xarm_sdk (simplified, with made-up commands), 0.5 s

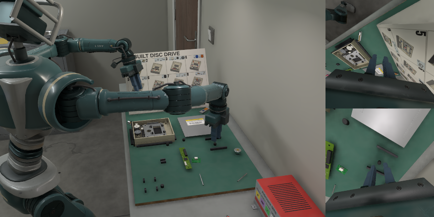R 544 -433 54, 0 0 -100, 100 1 0, 22. L 541 4 158, 5 -30 -95, 98 17 0, 19. Base. Camera -399 -990 762, 66 59 -47, 65 -76 -3
right.set_servo_cartesian([543.9, -433.2, 53.6, -179.9, -0.2, 90.7])
right.set_gripper_position(168)
left.set_servo_cartesian([540.6, 4.0, 157.6, -179.8, 17.7, 100.1])
left.set_gripper_position(145)
base.move(0.0, 0.0, 0.0)

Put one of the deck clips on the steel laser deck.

right.set_servo_cartesian([543.6, -434.1, 43.5, -180.0, -0.3, 89.7])
left.set_servo_cartesian([540.3, 4.1, 157.4, -179.8, 17.7, 100.1])
base.move(0.1, 0.1, 0.0)
